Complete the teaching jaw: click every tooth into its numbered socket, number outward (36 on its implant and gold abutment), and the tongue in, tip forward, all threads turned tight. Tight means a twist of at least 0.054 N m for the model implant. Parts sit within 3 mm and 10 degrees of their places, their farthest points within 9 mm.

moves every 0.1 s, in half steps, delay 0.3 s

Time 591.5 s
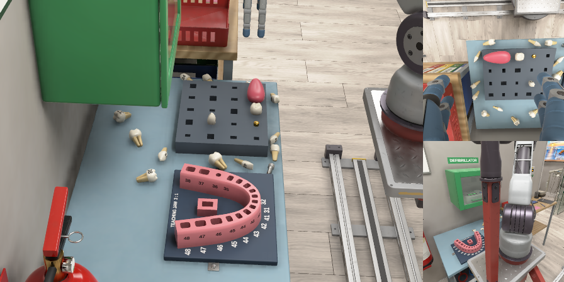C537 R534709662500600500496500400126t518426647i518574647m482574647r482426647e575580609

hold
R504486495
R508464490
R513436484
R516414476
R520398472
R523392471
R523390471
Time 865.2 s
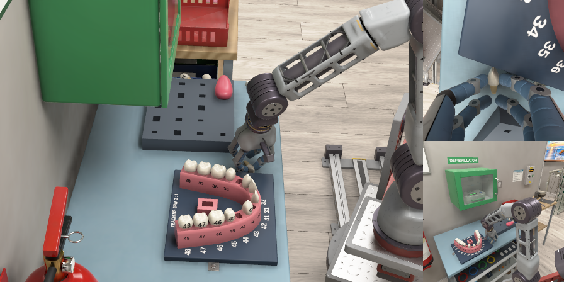C537 R531769590491595530407503464014t518486647i518515646m482510645r482490645e616657572

R499502502498500499500t500499500i500502500m500502500r500498500
Ri500502500m500502500r500498500
Rt500495500i500506500m500506500r500494500
Rt500491500i500511501m500510501r500491501
Rt500491499i500512500m500509501r500491501
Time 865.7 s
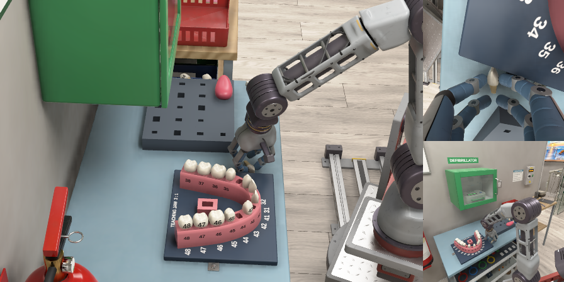C537 R531769590492595529407503464016t518484647i518516646m482512645r482488645e615657572

Rt500495499i500511501m500507501
Rt501500500i500509501
Rt500502500i500508501
R498498499499500502500
R501496498500500506500r500499500
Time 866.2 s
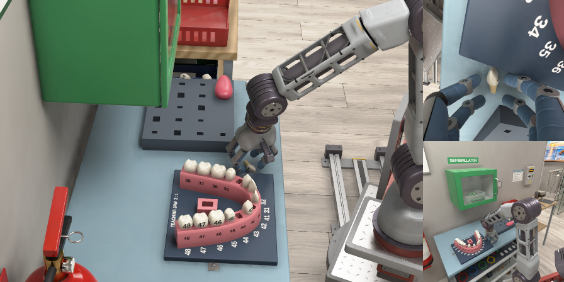C537 R531769590492595529407503464034t518475646i518524646m482522646r482478646e615657572

Ri500506501
R501500498499500502500i500503501
Ri500502501
Ri500501501
Ri500502501m500499500
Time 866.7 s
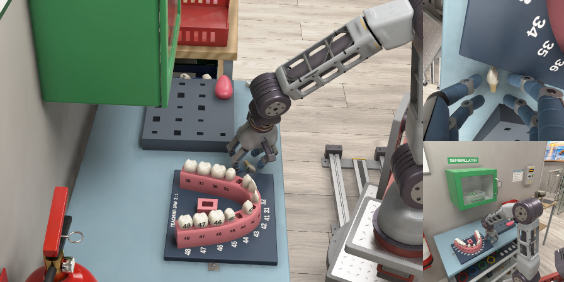C537 R531768590489595529407500464036t518476646i518529646m482523647r482477646e617657572

R500502500500496500500t500504500i500497500m500496500r500503500
R500504500500490500500t500507500i500493500m500492500r500507500
R502506501501490498500t500510500i500489500m500490500r500510500
Rt500504500i500488500m500495500r500504500
R500504500t500504500i500489500m500496500r500504500
Rt500503500i500494500m500498500r500503500
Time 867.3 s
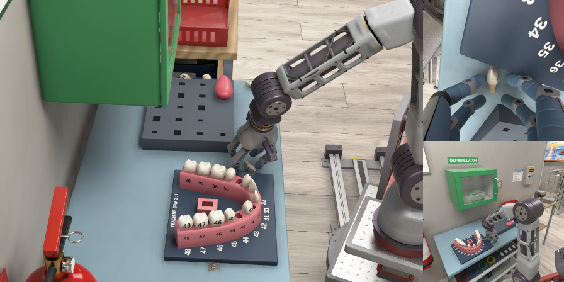C537 R531769590488595528408500460024t518483646i518523647m482516647r482483646e618657573

Rt501500500i500499500m500499500r500501500
Rt500502499i500496498m500496498r500503499
Rr500502499
R500500500t500504499i500494499m500496499r500503499
R499496502i500495499
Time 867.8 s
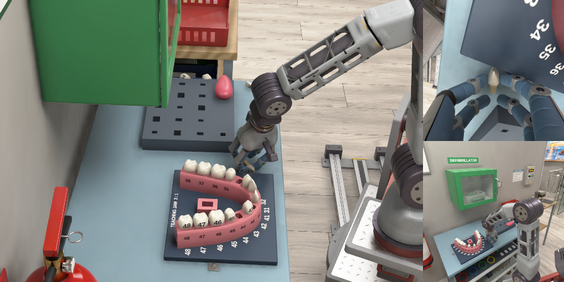C537 R531769590488595528409500459015t519485647i518516647m482512646r482487646e618657573

R495480507
R489460515
R473442539500502500500
R453432565500504500500
R440446588500508500500
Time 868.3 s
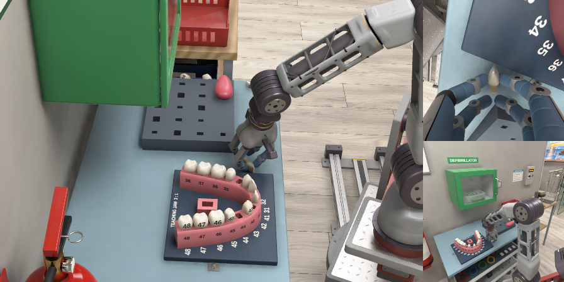C537 R530765592488595528409500459014t518486647i518515647m482508645r482490645e619657573

R431470599500514500500
R431494599502518501500
R436510592502518501500
R455526566502514501500
R476538536
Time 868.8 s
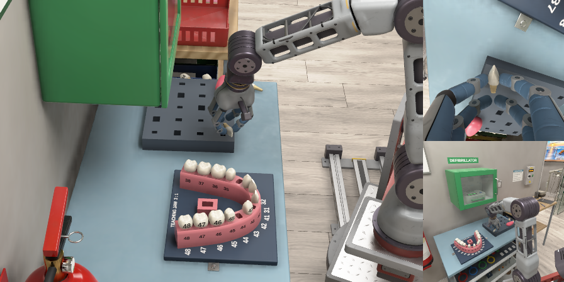C537 R514754614491595528405500468013t518486647i518515647m482508645r482490645e606659578

R491528511502502501500
hold
hold
hold
R500500500502500501500t500503499i501496499
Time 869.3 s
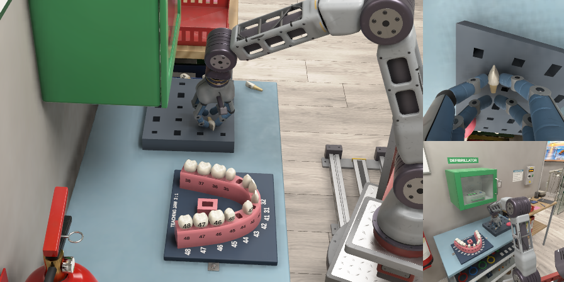C537 R507760623493595530403500475013t518486647i518515647m482508645r482490645e596663582

R500500500504500502500t500501500i500498500
R500500500500500500500t500499500i500501500
Rm500501500r500499500
R500502500498500499500t500499500i500501500m500502500r500498500
Rt500499500i500501500
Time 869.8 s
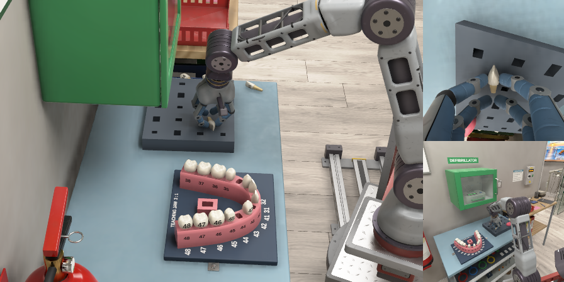C537 R508760623492595530403500475015t518485647i518516647m482508645r482490645e596663582

Rt500498500i500503500m500503500r500497500
Rt500493500i500507500m500508501r500493501
Rt500490500i500510500m500512501r500491501
Rt500491500i500510500r500492501
Rt500493500i500508500r500494501
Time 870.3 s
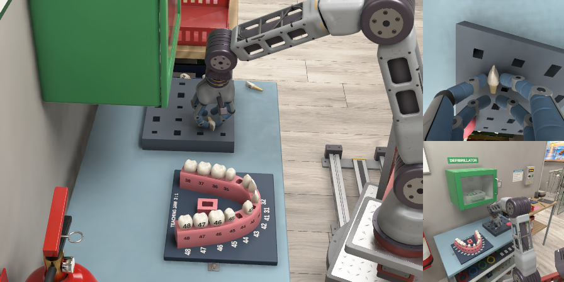C537 R508760623493595530403500475020t518482647i518518647m482512645r482486645e596663582

R501502503t500499500
Rt500502500i500501500m500502500
Rt500501500i500499500m500499500r500501500
Rt500503499i500495499m500496499r500504498
Rr500504499
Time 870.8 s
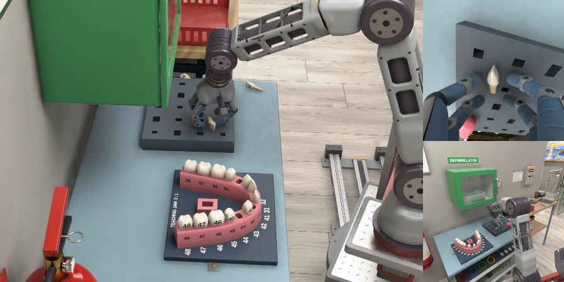C537 R508760623493595530403500475038t518474647i518528646m482522646r482477647e596663582

R498490499
R498470499i500498500
R490458504499484502500t500497501i500502501m500504501r500497501
R471460512500458504500t500482503i500518503m500520503r500480503
R456474516502436505500t500466502i500534502m500538502r500462502
R449488518506424507500t500465500i500536500m500540500r500460500
